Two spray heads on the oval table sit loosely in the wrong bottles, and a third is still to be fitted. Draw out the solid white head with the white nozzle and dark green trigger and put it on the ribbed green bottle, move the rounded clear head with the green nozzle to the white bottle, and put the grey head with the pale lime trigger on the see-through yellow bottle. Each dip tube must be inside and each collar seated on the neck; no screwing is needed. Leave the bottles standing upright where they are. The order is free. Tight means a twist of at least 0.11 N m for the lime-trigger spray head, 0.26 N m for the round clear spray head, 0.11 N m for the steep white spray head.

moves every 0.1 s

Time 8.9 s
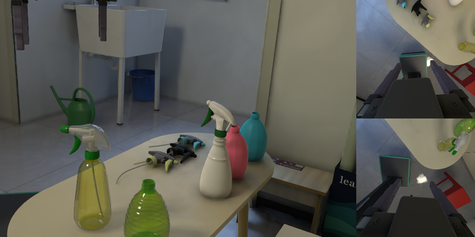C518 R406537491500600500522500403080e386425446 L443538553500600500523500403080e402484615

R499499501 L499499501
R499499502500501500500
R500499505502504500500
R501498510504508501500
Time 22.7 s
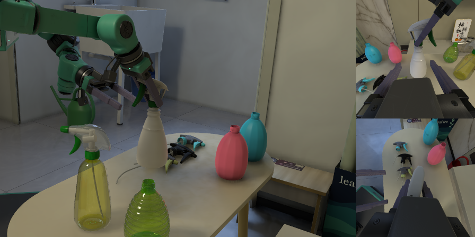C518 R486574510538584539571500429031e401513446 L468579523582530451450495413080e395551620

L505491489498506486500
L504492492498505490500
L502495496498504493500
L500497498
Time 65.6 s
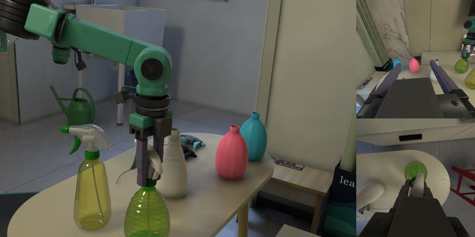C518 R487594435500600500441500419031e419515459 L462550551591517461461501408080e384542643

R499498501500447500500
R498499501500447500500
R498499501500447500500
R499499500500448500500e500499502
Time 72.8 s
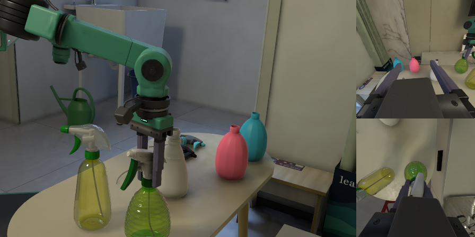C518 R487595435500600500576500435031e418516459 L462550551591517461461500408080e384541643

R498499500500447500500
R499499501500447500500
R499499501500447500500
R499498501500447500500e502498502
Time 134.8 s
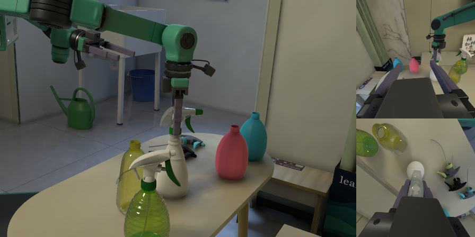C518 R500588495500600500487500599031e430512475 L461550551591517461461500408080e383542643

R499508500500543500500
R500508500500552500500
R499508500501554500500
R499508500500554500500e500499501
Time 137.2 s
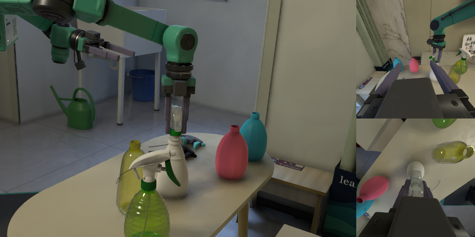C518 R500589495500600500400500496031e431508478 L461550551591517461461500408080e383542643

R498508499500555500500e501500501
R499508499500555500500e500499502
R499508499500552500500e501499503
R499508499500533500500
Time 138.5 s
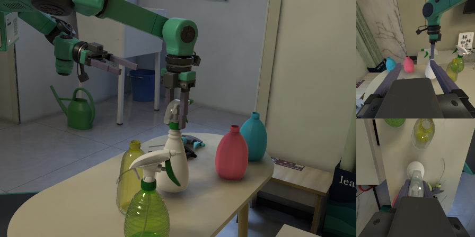C518 R500584496500600500418500557031e430503476 L465560540588517456455500411080e388547634

R496492502500476500500 L509533461500507500500e512514469
R497492503500475500500 L508531464500506500500
R496491503500475500500 L507527468501506500500
R496492503500475500500 L505519477500505500500
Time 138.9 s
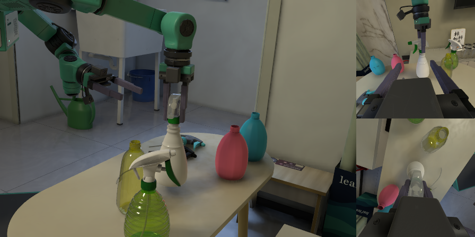C518 R499580497500600500403500523031e429502474 L469574523584517448447501415080e392553621

R496492503500475500500 L503512486500503500500
R496492504500475500500 L500506493
R496492503500475500500e499496500
R496492502500475500500
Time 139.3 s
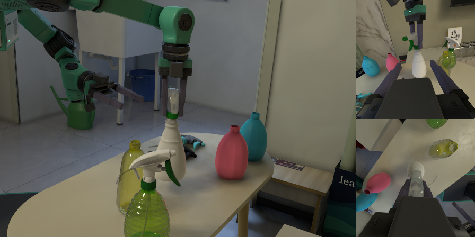C518 R497577498500600500401500484031e428501473 L470577519582517446445501417080e392555617

R496492503500475500500
R496493503500476500500
R496494503499475500500
R495495505500475500500
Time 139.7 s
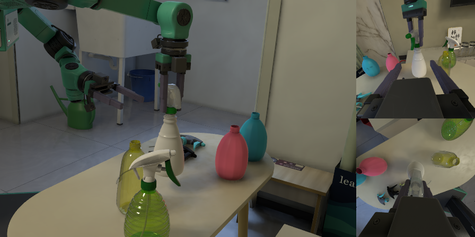C518 R496575498500600500412500453031e428501472 L470577519582517446445501417080e392554617

R493497505500475500500
R493499505500475500500e499498499
R493499506500475500500
R493498506500475500500
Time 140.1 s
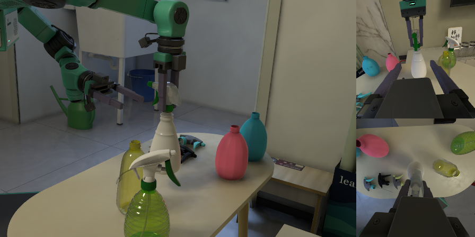C518 R494574501500600500440500420031e427500470 L470577519582517446445501417080e392554617

R493498506500476500500
R493499506500476500500
R493499506500475500500
R493499505500475500500
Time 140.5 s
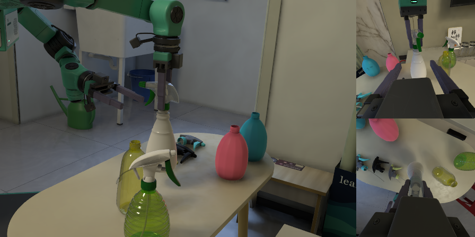C518 R491574503500600500475500403031e426501469 L470577519582517446445501417080e392554617

R493499505500475500500e500498500
R493499506500475500500
R493499506500475500500
R493499506500475500500
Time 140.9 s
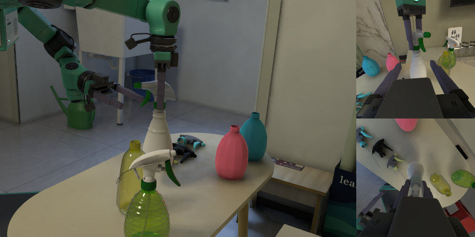C518 R489574506500600500513500401031e425501468 L470577519582517446445501417080e392554617

R493499505500476500500
R493499505500476500500
R493499505500476500500
R494499505499479500500e500499501
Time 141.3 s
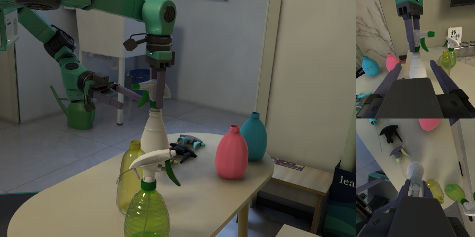C518 R486574508500600500549500413031e425501467 L470577519582517446445501417080e392554617

R495498504500483500500e501497502
R496498503500488500500
R498499502500493500500
R498499501500496500500
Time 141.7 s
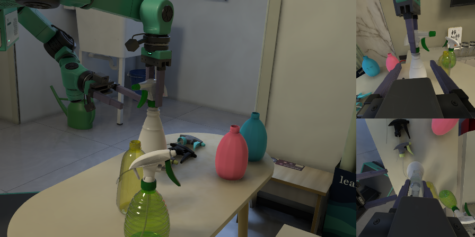C518 R485574509500600500565500424031e425501467 L470577519582517446445501417080e392554617

hold
hold
L508501495
L518503488
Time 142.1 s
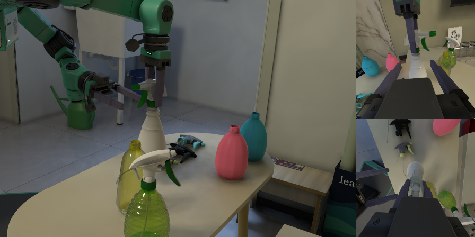C518 R485574509500600500566500425031e424501467 L470577519582517446445501417080e393555616

L525505483e513496474
L529506480
L527505482500501501500
L522504486
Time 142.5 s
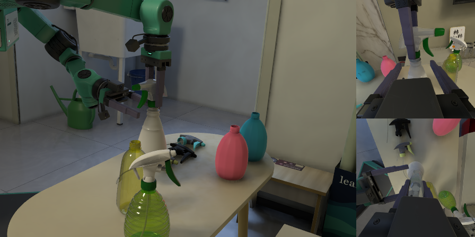C518 R485574509500600500566500425031e424501467 L483580510582517445444500417080e398553603

L516503490500500500500
L512502493
R499499501 L506500496
hold
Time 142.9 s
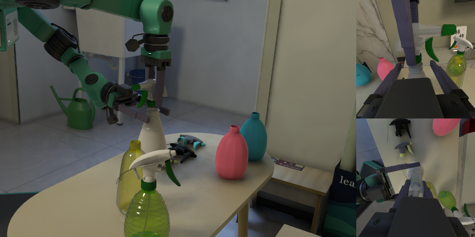C518 R485574509500600500566500425031e424501467 L489582506582517445444500417080e399551595

hold
L499498501500500500492
hold
L499499501500500500492
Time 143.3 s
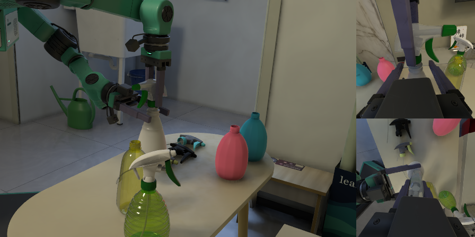C518 R485574509500600500566500425031e424501467 L489582506582518445444500417072e399551595

hold
L498499501500500500492
hold
L499498500500500500492
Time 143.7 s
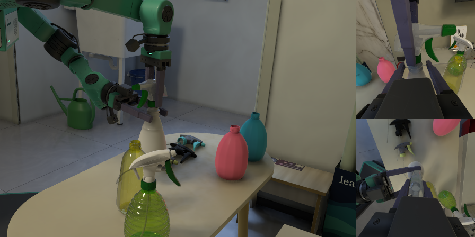C518 R485574509500600500566500425031e424501467 L489582506582518445444500417059e399551595

hold
L499498501500500500492
hold
L499499501499500500492
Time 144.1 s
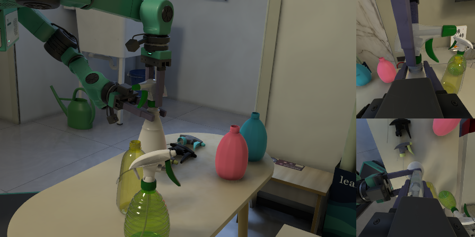C518 R485574509500600500566500425031e424501467 L489582506582518445444500417043e399551596

hold
L499499500500500499492
hold
L498498500500500500492
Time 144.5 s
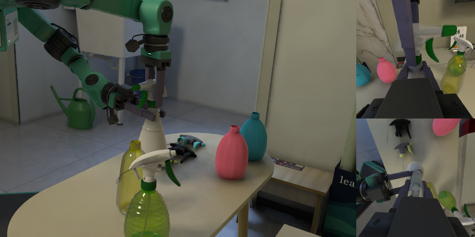C518 R485574509500600500566500425031e424501467 L489582506582517445444500417034e399551595

L498498501
hold
hold
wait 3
L498498500
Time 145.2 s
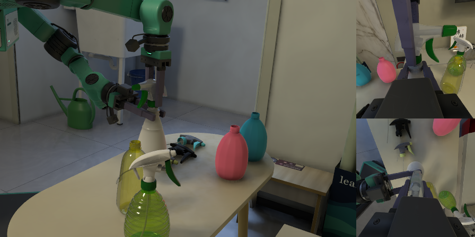C518 R485574509500600500566501425031e424501467 L489582506582518445444499417034e399551595

hold
hold
R500499500499508499500
R500499500499516499500
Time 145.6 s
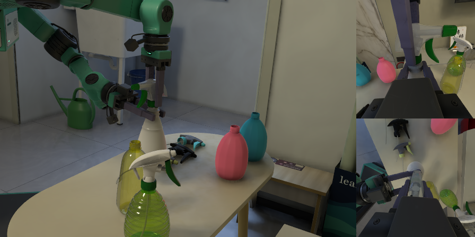C518 R485574509500600500560500420031e424501467 L489581506582517445444499417034e399551595

R500499501500519499500
R499499501500519499500
R499499501500518499500
R500499501501517500500
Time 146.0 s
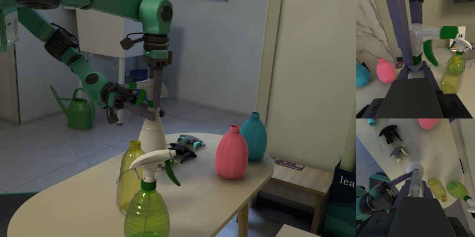C518 R485574509500600499538499407031e424501467 L489581506581517444443500418034e400551596

R500499501501511500500
hold
hold
R499499501500502499511
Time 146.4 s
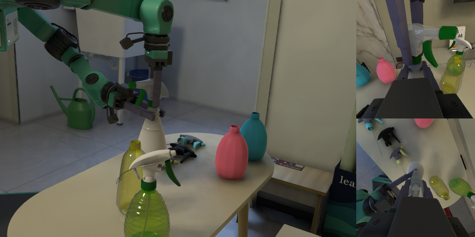C518 R485574509500600500533500405031e424501467 L489581506581517444443500418033e400551596

hold
hold
hold
hold
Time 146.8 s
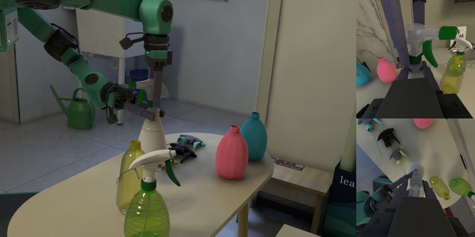C518 R485574509500600500531500405042e424501467 L489581506582517445444500417033e399551595

R499499500501500496500
R500499500503500492500e491498488
R500499500505500487500
R499499501505500484500
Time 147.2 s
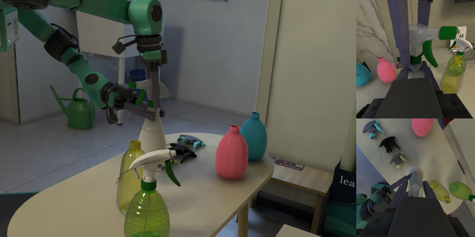C518 R485574509515599505531500405042e420501461 L489582506582517445444500417033e399551595

R499499501505500484500
R500498501505500485500
R500498501504500489500
R499499501503500493500
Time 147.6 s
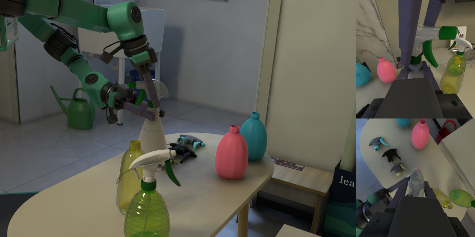C518 R485574509534593511531500405042e412505453 L489581506582517445444500417033e399551595

hold
hold
R499498501500500499500 L499498501
R499498501500500499460
